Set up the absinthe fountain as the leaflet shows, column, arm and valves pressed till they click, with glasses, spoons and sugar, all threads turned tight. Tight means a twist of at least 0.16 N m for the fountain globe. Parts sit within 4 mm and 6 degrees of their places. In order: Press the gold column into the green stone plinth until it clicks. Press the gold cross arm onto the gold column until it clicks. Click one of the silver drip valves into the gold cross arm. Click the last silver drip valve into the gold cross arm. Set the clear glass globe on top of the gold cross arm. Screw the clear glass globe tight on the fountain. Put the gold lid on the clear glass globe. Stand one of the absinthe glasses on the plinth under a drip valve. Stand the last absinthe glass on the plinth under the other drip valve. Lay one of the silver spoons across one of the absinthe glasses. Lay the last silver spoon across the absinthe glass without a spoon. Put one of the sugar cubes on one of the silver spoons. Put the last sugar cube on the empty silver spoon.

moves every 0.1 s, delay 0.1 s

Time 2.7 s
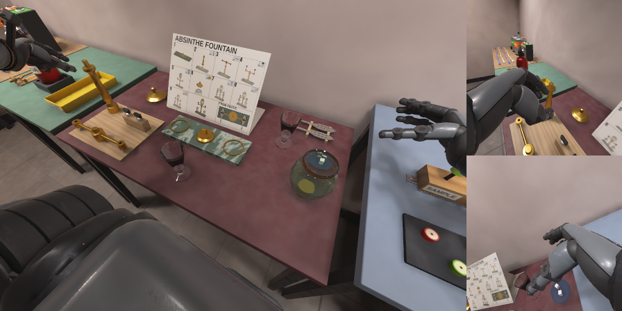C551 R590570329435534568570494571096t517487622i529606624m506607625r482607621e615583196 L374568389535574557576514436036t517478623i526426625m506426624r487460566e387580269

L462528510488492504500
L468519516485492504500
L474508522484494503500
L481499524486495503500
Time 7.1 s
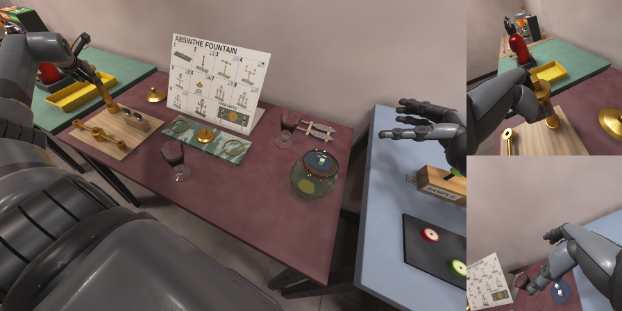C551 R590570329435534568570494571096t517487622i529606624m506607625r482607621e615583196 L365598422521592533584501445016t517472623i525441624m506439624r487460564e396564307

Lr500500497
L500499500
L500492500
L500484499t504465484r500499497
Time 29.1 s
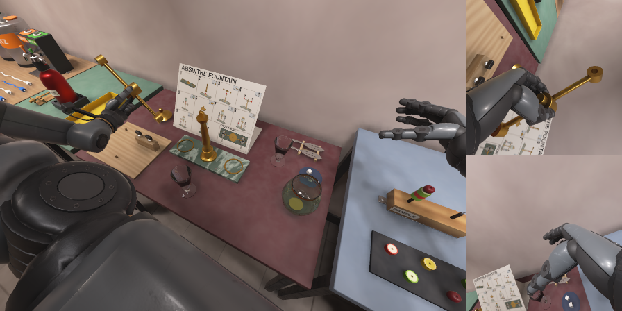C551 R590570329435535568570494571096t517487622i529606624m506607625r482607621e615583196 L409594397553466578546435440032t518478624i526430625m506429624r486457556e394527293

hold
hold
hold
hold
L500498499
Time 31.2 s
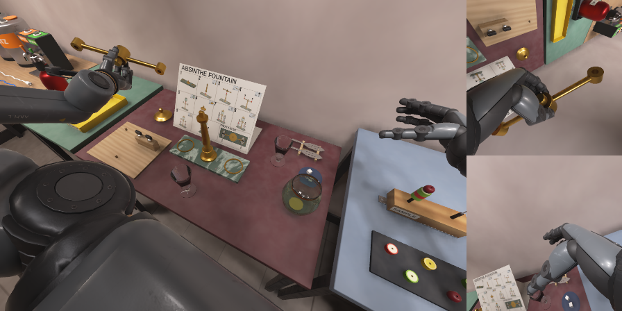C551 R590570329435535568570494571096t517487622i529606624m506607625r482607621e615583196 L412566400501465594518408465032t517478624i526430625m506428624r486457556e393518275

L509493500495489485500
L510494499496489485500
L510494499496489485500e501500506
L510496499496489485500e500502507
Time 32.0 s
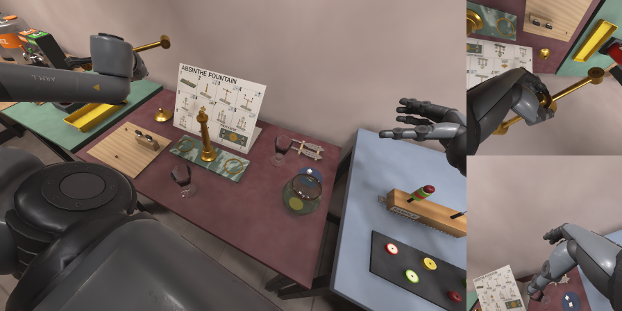C551 R590570329435535568570494571096t517487622i529606624m506607625r482607621e615583196 L419563399459488590485403480032t517478624i526430625m506428624r486457556e395516280

L512498499496489486500
L511499498496488486500
L511499498496488486500
L512500499497489486500
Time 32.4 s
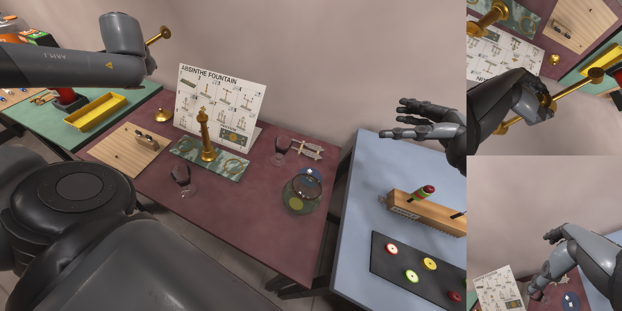C551 R590570329435535568570494571096t517487622i529606624m506607625r482607621e615583196 L423564398443504582468407482032t517478624i526430625m506428624r486457556e395518285

L512500499497489486500
L512501498496488486500
L512501498496488486500
L512501498497488486500
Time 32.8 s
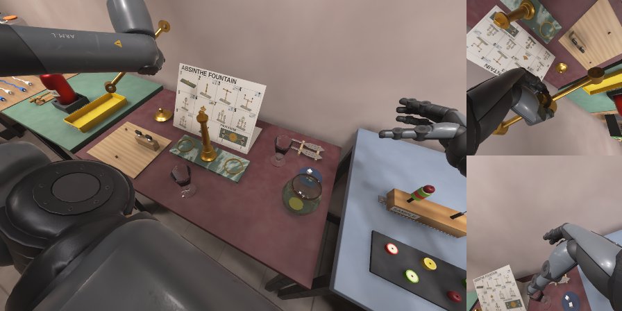C551 R590570329435535568570494571096t517487622i529606623m506607625r482607621e615583196 L428565397432522570452414480032t517478624i526430625m506428624r486457556e396521291

L512501498497488486500
L512502498497488486500
L513503498497489486500
L513503498497489486500
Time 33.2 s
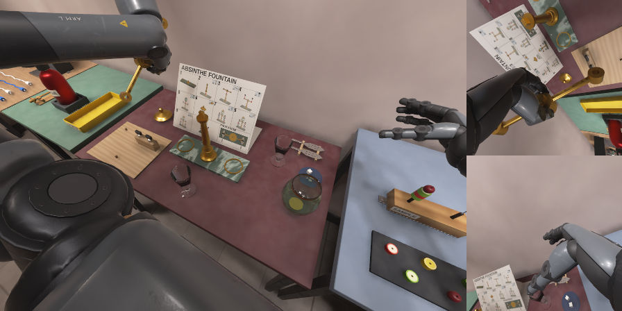C551 R590570329435535568570494571096t517487622i529606624m506607625r482607621e615583196 L433567396427540556439425474032t517478624i526430625m506428624r486457556e397523297

L512503497497488486500
L513503497497488486500
L513503497497488486500
L513504497497488486500
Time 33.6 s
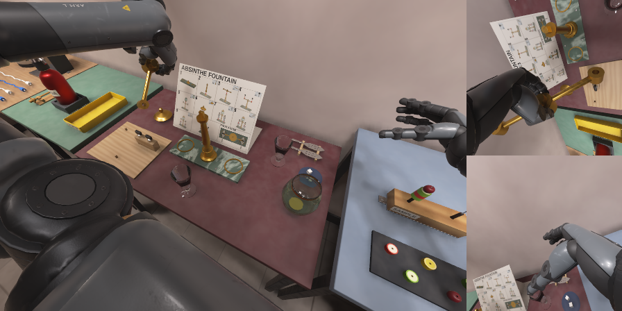C551 R590570329435535568570494571096t517487622i529606624m506607625r482607621e615583196 L438570395429558540430437466032t517478624i526430625m506428624r486457556e399524301

L513505497498488486500
L513505496498489485500
L514505496497489485500
L513505495497488486500
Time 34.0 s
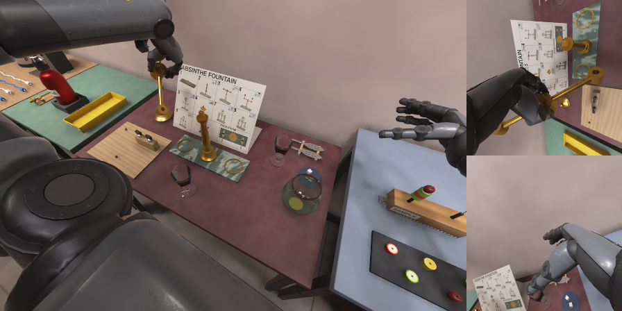C551 R590570329435535568570494571096t517487622i529606624m506607625r482607621e615583196 L444573393438574526425452456032t517478624i526430625m506428624r486457556e399525302

L514506495498488486500
L514506495498488486500
L515506495498488486500
L515507495498489485500
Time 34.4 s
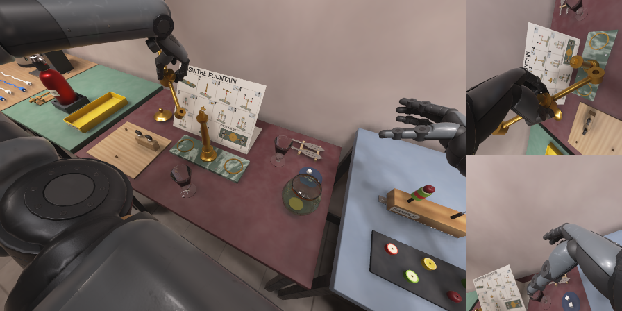C551 R590570329435535568570494571096t517487622i529606623m506607625r482607621e615583196 L451576390451586512425465443032t517478624i526430625m506428624r486457556e399525303

L515508494498489485500
L514507493498488486500
L515507493498488486500
L516508492498489485500
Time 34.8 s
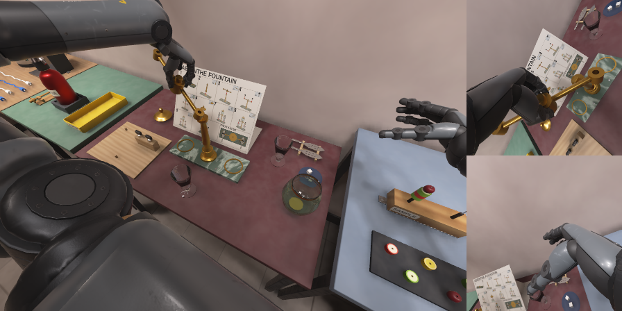C551 R590570329435535568570494571096t517487622i529606624m506607625r482607621e615583196 L458580388469595502430479432032t517478624i526430625m506428624r486457556e399524301

L516509492498489485500
L516509492498489485500
L516510491498489485500
L516510490498489485500
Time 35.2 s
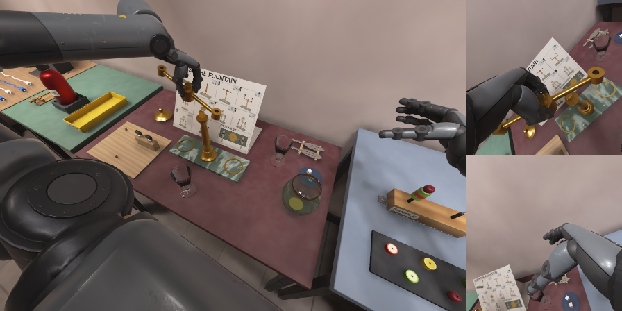C551 R590570329435535568570494571096t517487622i529606623m506607625r482607621e615583196 L466585384491600496439491421032t517478624i526430625m506428624r486457556e398524299

L516510490498489486500
L514509491498491488500
L510507492498493490500e497503496
L505504495e498503498
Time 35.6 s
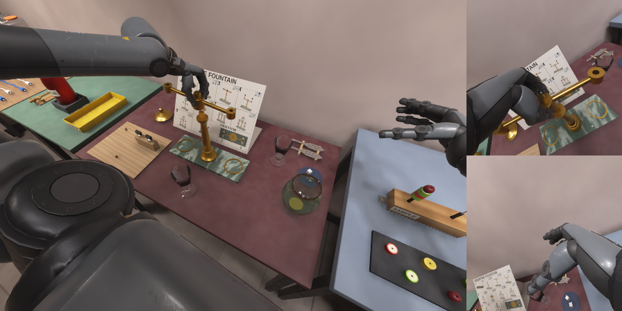C551 R590570329435535568570494571096t517487622i529606624m506607625r482607621e615583196 L472590380512599492451499413032t517478624i526430625m506428624r486457556e397523296

L502500499500499498500
hold
hold
hold
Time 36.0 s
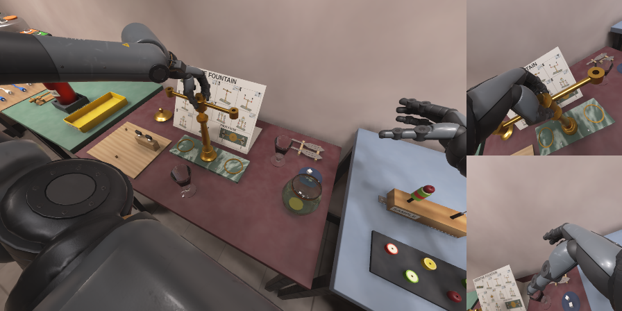C551 R590570329435535568570494571096t517487622i529606624m506607625r482607621e615583196 L474591380515599492452500412032t517478624i526430625m506428624r486457556e396523295

L500501499499500501500
L500503499
L500504500498500501500
L500504500
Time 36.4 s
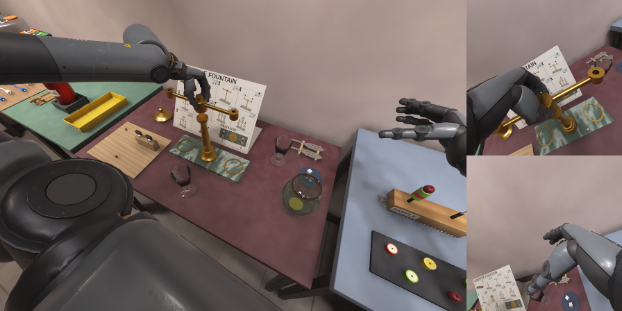C551 R590570329435535568570494571096t517487622i529606624m506607625r482607621e615583196 L474592379514599491452499412032t517478624i526430625m506428624r486457556e396524296

L500504500
L500504500
L500506500
L500509499
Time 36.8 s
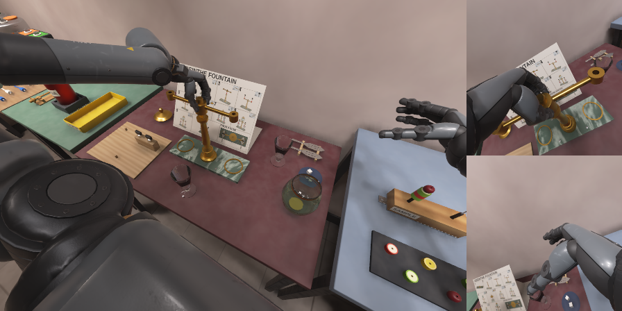C551 R590570329435535568570494571096t517487622i529606624m506607625r482607621e615583196 L474594380514599490452498412032t517478624i526430625m506429624r486457556e397524297

L500510499
L500507501
hold
hold
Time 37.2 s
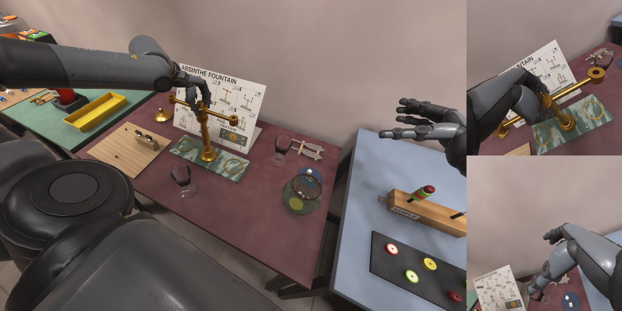C551 R590570329435535568570494571096t517487622i529606623m506607625r482607621e615583196 L474598379514598490452497412032t517478624i526430625m506428624r486457556e397524298

hold
hold
L500502500
L500506500
L501509500
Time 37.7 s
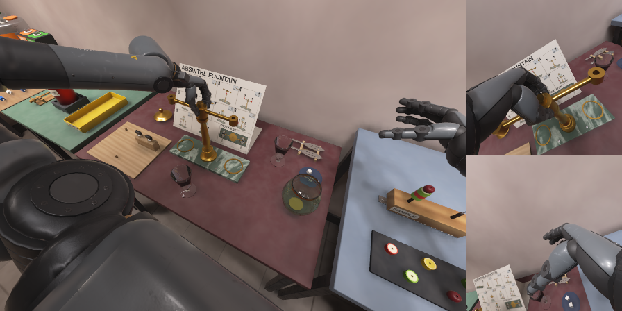C551 R590570329435535568570494571096t517487622i529606624m506607625r482607621e615583196 L473598380514599490452498412032t517478624i526430625m506428624r486457556e397524298

L501509499
L501512499
L501516499
L501518499
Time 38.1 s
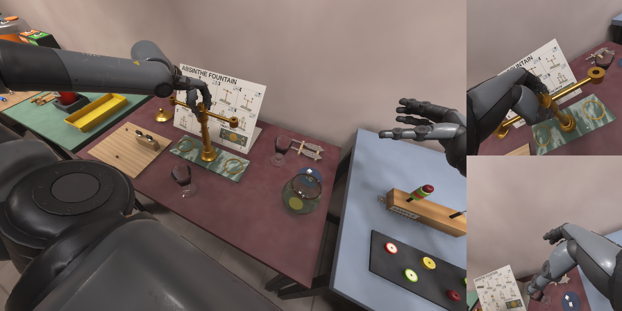C551 R590570329435534568570493571096t517487622i529606624m506607625r482607621e615583197 L474600380514599491452499412032t517478624i526431625m506429624r486457556e397525300

L501519499
L501519500
hold
hold
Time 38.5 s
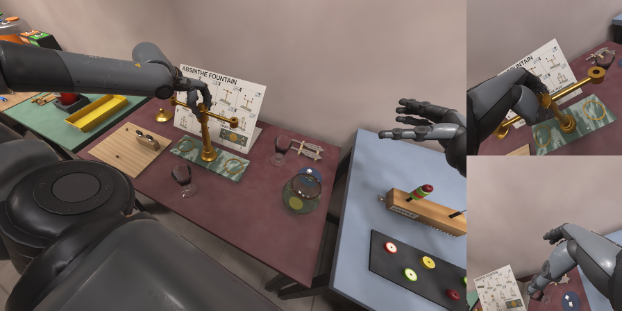C551 R590569330435534568570493571096t517487622i529606624m506607625r482607621e615583197 L474600381514599492452500412032t516479623i525431624m506429624r486457556e398525301

L500515499
L500512499
L500507499
L500502499
L501499499
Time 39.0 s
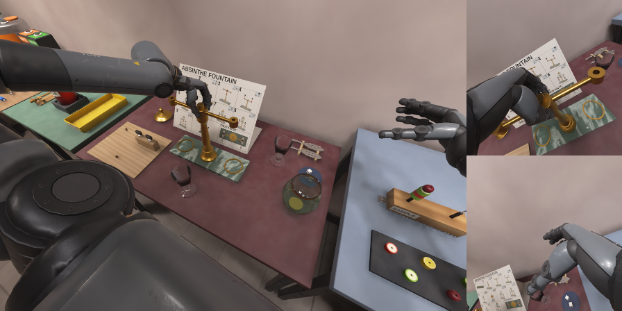C551 R590570329435534568570493571096t517487622i529606623m506607625r482607621e615583196 L474600380514599491452498412032t516479624i526431624m506429624r486457556e397525299

L501497499
L501496499
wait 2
L501497499t503471491i499514496m500514495
Lt500501500i500501500m500501500
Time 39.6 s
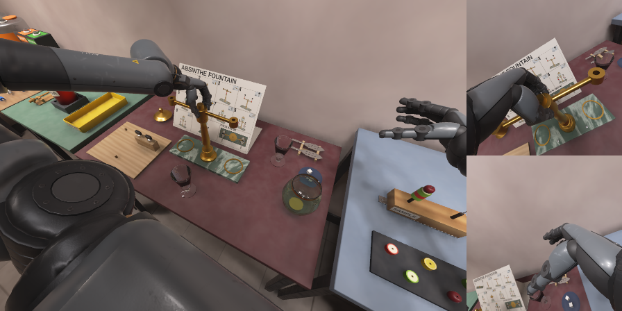C551 R590569329435535568570494571096t517487622i529606624m506607625r482607621e615583196 L474600379514599490453498412032t516479624i526431624m506429624r486457556e397524298

Li500499500m500499500
Lt500501500i500498500m500499500
Lt500500499i500498500m500498500
Lt500501500i500497500m500498500
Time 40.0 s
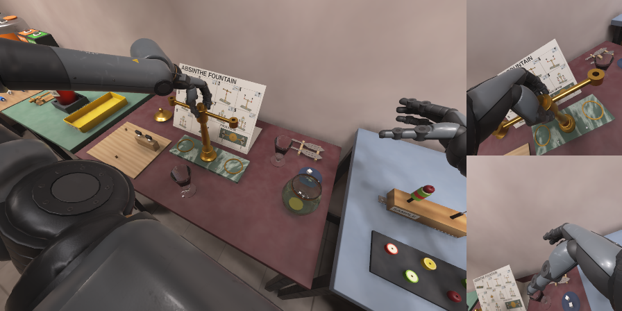C551 R590570329435535568570494571096t517487622i529606624m506607625r482607621e615583196 L474599379514599490452498412038t516482624i526429625m506426625r486457556e397524298

Lt501508500i501492500m500492500r500501504
Li501491500m500488499r500501505
Lt500505500i501494500m500492500r500500506
Lt500501500m500498500r500501506
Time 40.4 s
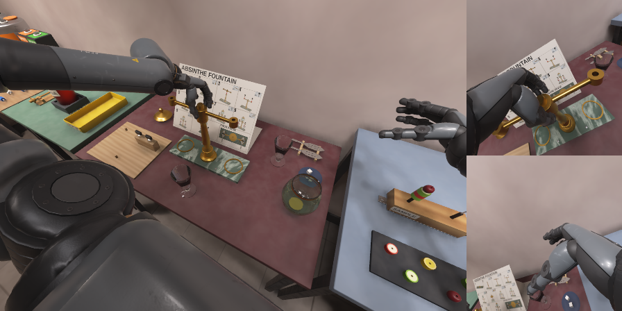C551 R590570329435535568570494571096t517487622i529606624m506607625r482607621e615583196 L474599379514599490452498412053t517488624i526421625m506417624r487458560e397524298

L498498501t500499500m500503500r500501505
L495492503m500504500
L491486504t500499500r500501502
L488481505500499500500
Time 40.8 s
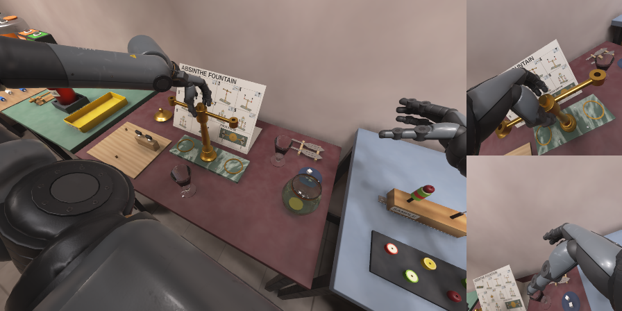C551 R590570329435534568570494571096t517487622i529606624m506607625r482607621e615583196 L472597380514599490452498412052t517488624i527420625m506419624r487459566e397524298

L486481501
L483484494500500500500
L484489488
L487494486
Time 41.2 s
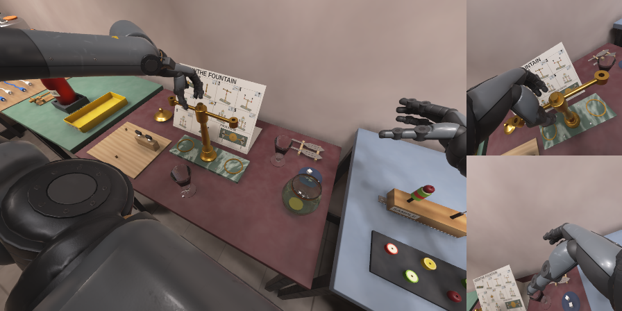C551 R590570329435534568570494571096t517487622i529606624m506607625r482607621e615583196 L466589380514599490453498412051t517488624i527420625m506420624r487460566e395522292

L492498489499500501500
hold
L500500500
L500500501
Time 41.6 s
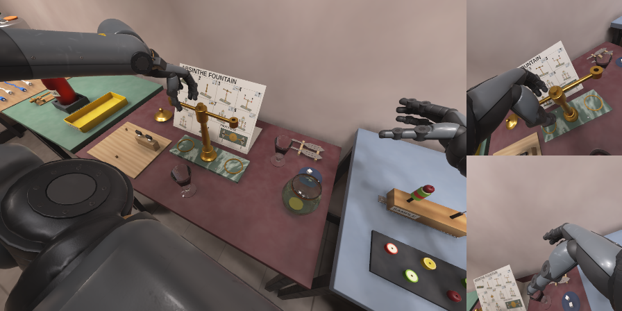C551 R590570329435534568570494571096t517487622i529606624m506607625r482607621e615583196 L463588376513599490453497412051t517488624i527420625m506420624r487460566e394521287

hold
R497499495
R493500489
R486500478
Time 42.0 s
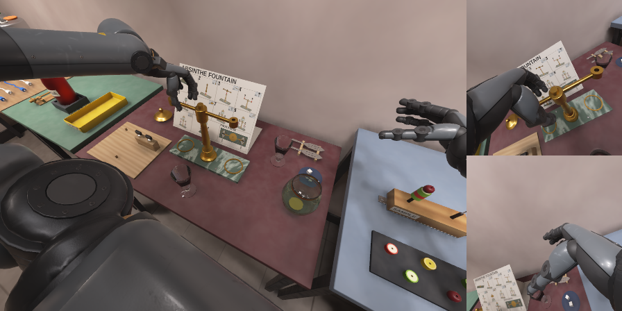C551 R589569328435534568570493571096t517487622i529606623m506607625r482607621e615583195 L463588376513599490453497412051t517488624i527420625m506420624r487460566e394521287

R477500464
R471500455
R470500453e485494456
R474500460e484496462
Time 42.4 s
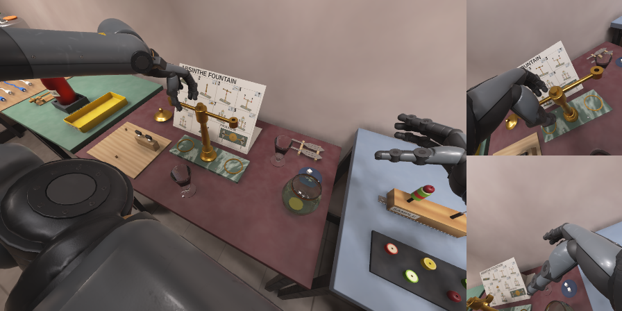C551 R579570313435535568571493571096t517487622i529606623m506607625r482607621e613580182 L463588376513599490453497412051t517488624i527420625m506420624r487460566e394521287

R481500472
R489500484
hold
hold
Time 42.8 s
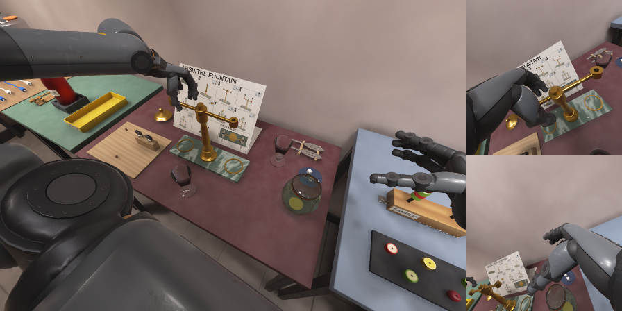C551 R572569302435534568570494571096t517487622i529606623m506607625r482607621e607579169 L463588376513599490453497412051t517488624i527420625m506420624r487460566e394521287

hold
hold
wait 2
L500499502500501501500
L499498504501501502500
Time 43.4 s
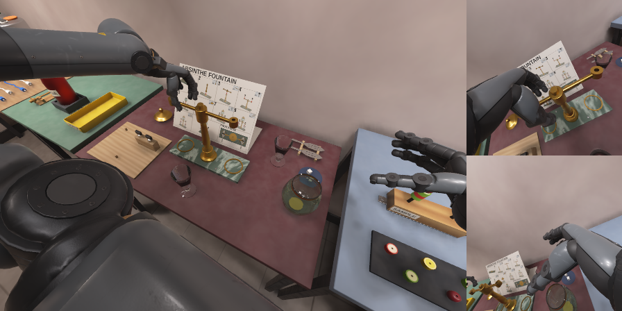C551 R572569302435534568570494571096t517487622i529606623m506607625r482607621e607579169 L463588376513599490453497412051t517488624i527420625m506420624r487460566e394521287

L499497506501502503500
L499496508501503504500e503497507
L499495511502503505500e505495509
L500494512502503506500e506496510
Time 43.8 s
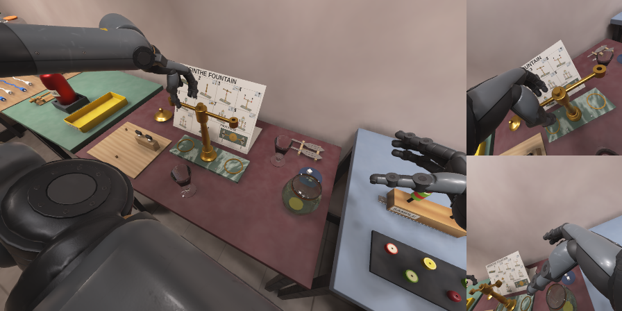C551 R572569302435534568570494571096t517487622i529606623m506607625r482607621e607579169 L462587379509599491450496413051t517488624i527420625m506420624r487460566e395521290

L501493513502504506500e506498512
L503493514502505506500e506499514
L504493515502505505500e507499515
L505494515502505505500e507501515
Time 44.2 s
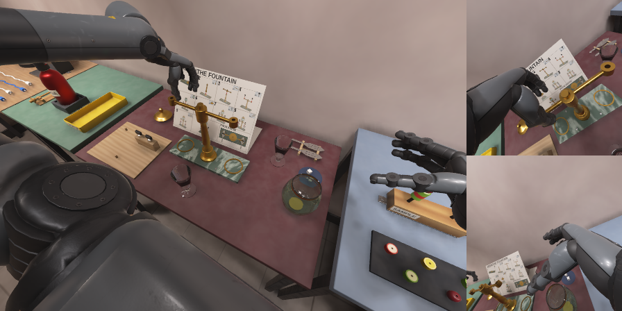C551 R572569302435534568570494571096t517487622i529606623m506607625r482607621e607579169 L463585384500600493446494416051t517488624i527420625m506420624r487460566e398520295

L505494515501506505500e507504516
L506494515501506504500e506506516
L505495515501505502500e505509516
L503495515500505501500e504511514
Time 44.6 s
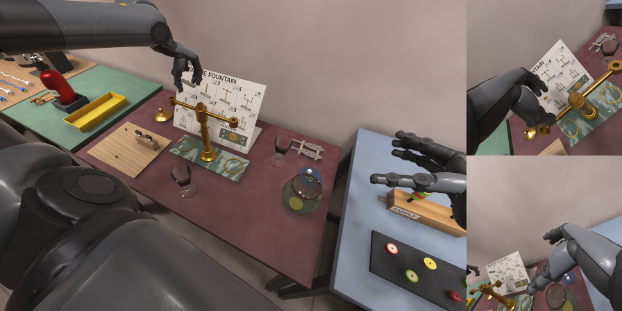C551 R572569302435534568570494571096t517487622i529606623m506607625r482607621e607579169 L465582391493600495439492421051t517488624i527420625m506420624r487460566e401521302

L500495514500504500500e503513513
L497496513499503499500
L493496513499502498500
L487498512499501497500e497518506
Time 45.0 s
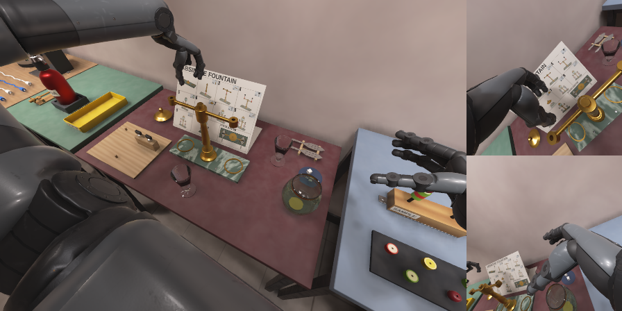C551 R572569302435534568570494571096t517487622i529606623m506607625r482607621e607578169 L465580397492600495435491425051t517488624i527420625m506420624r487460566e402527307

L481498511499500496500e495520503
L471499510498499495500e492522499
L466498509498497495500e492520498
L463498507498496495500e491518494
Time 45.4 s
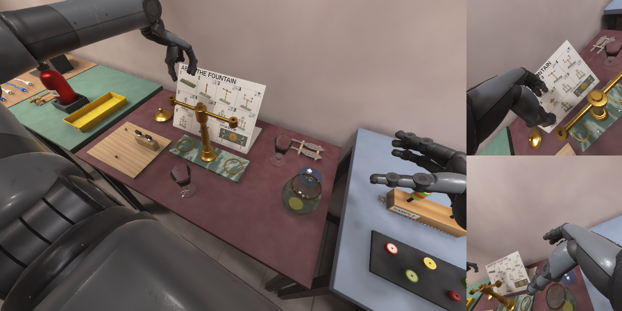C551 R572569302435534568570494571096t517487622i529606623m506607625r482607621e607579169 L457579402498600493434493425051t517488624i527420625m506420624r487460566e400535309

L458499504498496495500e491514492
L455499502499495496500e490513489
L453498499499494496500e490512489
L452498497499494496500e491509489
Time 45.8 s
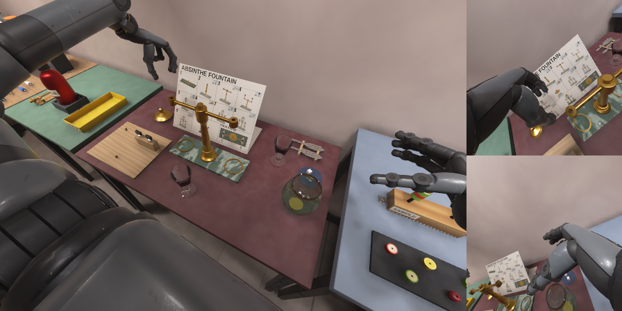C551 R572569302435534568570494571096t517487622i529606623m506607625r482607621e607579169 L439579404506599490439496421051t517488624i527420625m506420624r487460566e396542306

L452498495499494497500e491508486
L455497493500494498500e491506486
L458496492500495498500e493503488
L462497491500495498500e493501488
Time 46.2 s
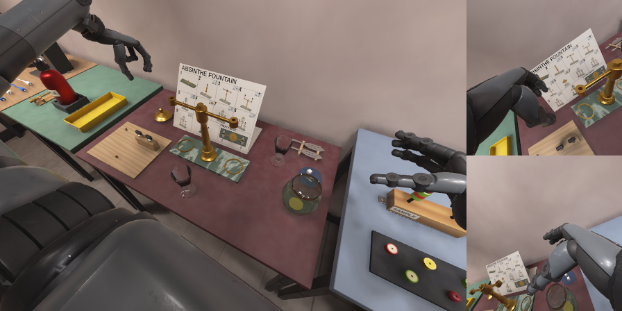C551 R572569302435534568570494571096t517487622i529606623m506607625r482607621e607579169 L419578402512599491447499415051t517488624i527420625m506420624r487460566e392546300

L467497491500496499500e494501490
L473497492500497499500e496501492
L479498494500497499500e497501495
L487497496e498499497
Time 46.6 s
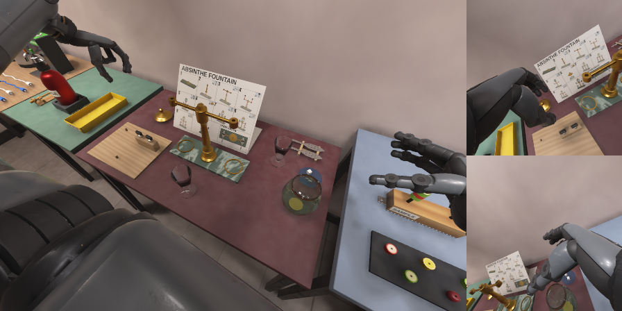C551 R573570302435534568570494571096t517487622i529606623m506607625r482607621e607579169 L404577398515598492452500412051t517488624i527420625m506420624r487460566e389547295

L494498498
L498500499
hold
L500500500
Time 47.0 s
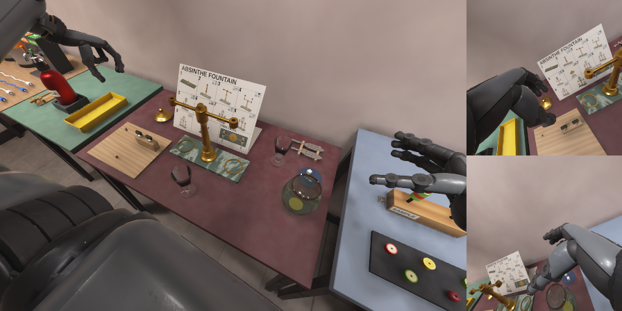C551 R572570302435534568570494571096t517487622i529606623m506607625r482607621e607579169 L400576397516598492453500412051t517488624i527420625m506420624r487460566e389547294

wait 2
L500508499t500499500i500501500m500501500
L500518500t500493500i499507500m500507500
L500534500500499500500t500488500i499511500m500512500
L500545500t500499500i500501500m500501500e497511494
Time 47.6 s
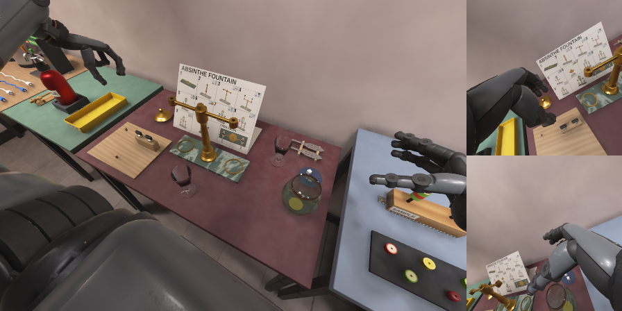C551 R572570302435534568570494571096t517487622i529606623m506607625r482607621e607579169 L400580397516598492453500412048t517486624i526422625m506421624r487460566e388548294

Re500503501 L500552500t501486498i499507499m500506499r500500499e498510496
Re500500500 L500554500t500499500i500503500m500502500r500500501e499511499
L501553500500500500500t500496500m500505500
L500550499t500492498i500505499m500505499r500499500
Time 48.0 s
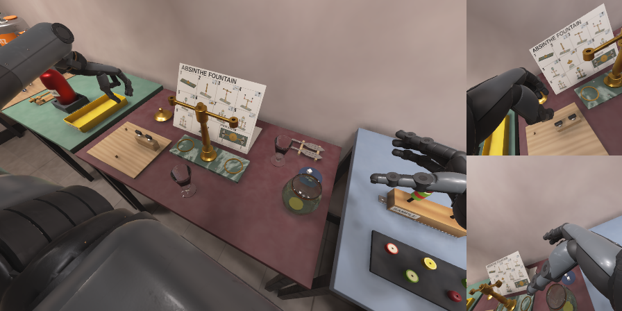C551 R572569302435534568570494571096t517487622i529606623m506607625r482607621e607579169 L400601397516598492454500411029t517475623i526430624m506429624r487460566e387552292

L500538500t502473491i499514496m500513495r500500497
L500525500t500497500i500503500m500502500r500500499
L500511500t499508502i500496501m500496502r500500501
hold
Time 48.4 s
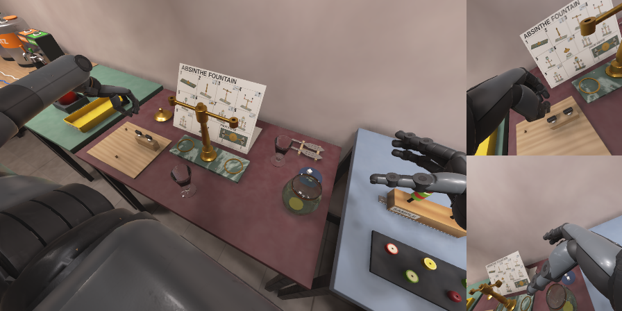C551 R572569302435534568570494571096t517487622i529606623m506607625r482607621e607579169 L400618397516598491454500411003t518459619i525440622m506439622r487460565e388558293

hold
L500500500m500499500
R500501500 L500501500
R500505500e500505499 L500505500e500501500
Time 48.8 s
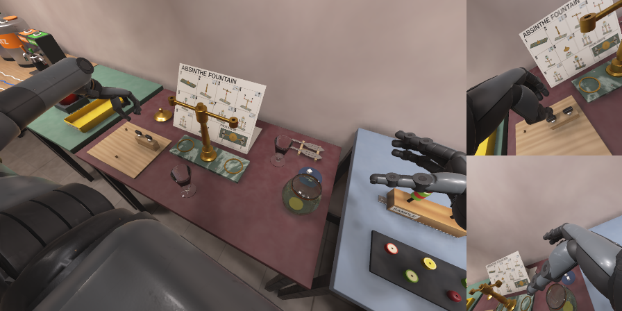C551 R572569302435534568570494571096t517487622i529606623m506607625r482607621e607579169 L400619397516598492454500411026t516474623i525432624m506431625r487459567e388559293

R500513499e500513499 L500513499e500509500
R500520500e500521500 L500520499e500519500
R500524500e499523499 L501524500e500524500
R500525500e499522499 L500525501e500523501
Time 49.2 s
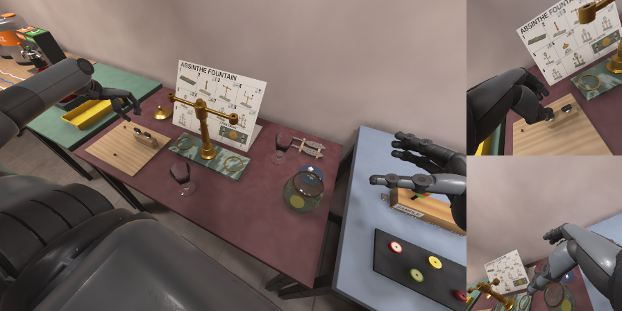C551 R572570302435534568570494571096t517487622i529606623m506607625r482607621e607579169 L400619397516598492454500411027t516475623i525432624m506431624r487459567e388558294

R500523500e500522500 L500522500e500522500
R500516500e501520501 L500515500e499519499
Re501511501 Le499510499
L500501500
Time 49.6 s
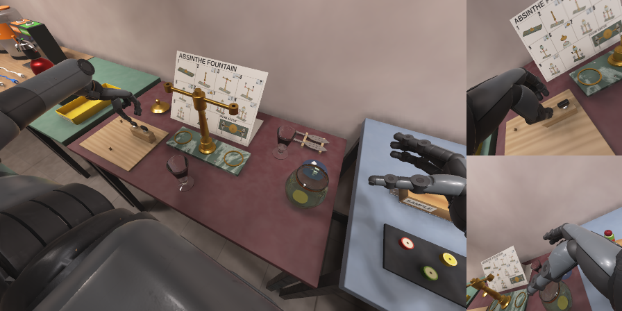C551 R572570302435534568570494571096t517487622i529606623m506607625r482607621e606579169 L400619397516598492454500411027t516475623i525432624m506431624r487459567e388558293

R500500500
hold
hold
L504506498
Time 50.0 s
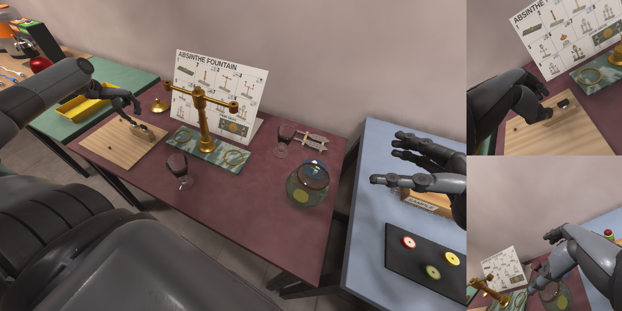C551 R572570302435534568570494571096t517487622i529606623m506607625r482607621e607579169 L400619397516598492454500411027t516475623i525432624m506431624r487459567e388558293

L508512495
L512519493
L515523492
L514521493
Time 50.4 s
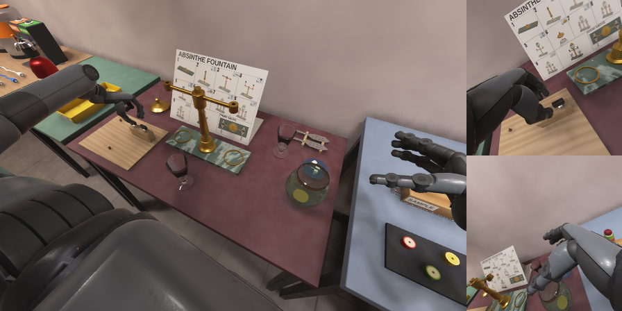C551 R572570302435534568570494571096t517487622i529606623m506607625r482607621e607579169 L403624395515598492454500411027t516475623i525432624m506431624r487459567e388559292

L510515494
L505507497
hold
L500500500
